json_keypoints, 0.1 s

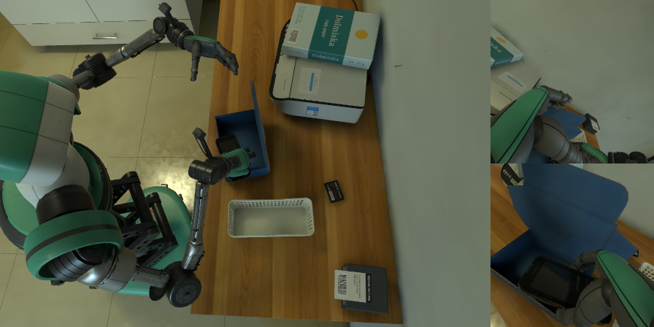R 493 -76 121, -5 41 -91, 99 -10 -10, 62, tips 15 11 124, 24 87 125, 6 88 125, -10 43 56, -22 42 51. L 541 95 327, -23 -96 -16, -97 23 0, 96, tips 15 12 123, 21 -106 124, 4 -106 125, -13 -107 122, -28 -104 102. Base. Camera 408 -508 1078, 11 38 -92, 89 -44 -8
{"right": {"points": [499.1, -124.6, 230.8, 452.0, -71.8, 125.6, 533.2, -80.1, 117.1], "thumb": [15.1, 10.5, 124.4], "index": [24.0, 87.4, 125.3], "middle": [6.4, 87.8, 125.0], "ring": [-10.5, 42.7, 55.5], "little": [-22.1, 42.1, 50.5]}, "left": {"points": [567.9, 210.2, 346.1, 484.3, 108.2, 327.0, 597.2, 81.5, 327.5], "thumb": [15.0, 12.0, 123.1], "index": [21.1, -105.6, 124.2], "middle": [4.0, -106.2, 125.3], "ring": [-12.6, -106.9, 121.5], "little": [-28.1, -104.4, 102.2]}, "base": [0.0, 0.0, 0.000]}

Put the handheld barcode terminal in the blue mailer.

{"right": {"points": [516.2, -78.5, 231.0, 485.5, -26.5, 121.9, 551.4, -39.9, 117.8], "thumb": [19.4, 49.7, 115.2], "index": [22.2, 61.4, 122.3], "middle": [6.3, 72.9, 122.2], "ring": [-10.7, 43.0, 55.3], "little": [-21.6, 42.1, 50.4]}, "left": {"points": [567.6, 210.4, 346.2, 484.0, 108.4, 327.1, 596.9, 81.7, 327.6]}, "base": [0.1, 0.0, 0.000]}
